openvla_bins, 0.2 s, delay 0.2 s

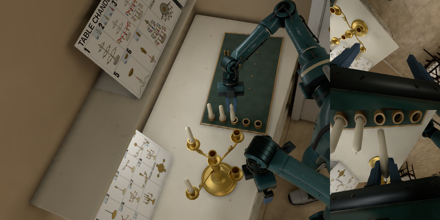R 294 -8 1630, 13 85 51, 98 -2 -22, 17. L 268 198 1049, 21 48 85, 22 83 -52, 110. Base. Camera 1626, -21 -48 -85

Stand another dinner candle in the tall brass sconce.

112 136 89 128 126 124 1 128 128 128 128 128 128 255 128 128 128
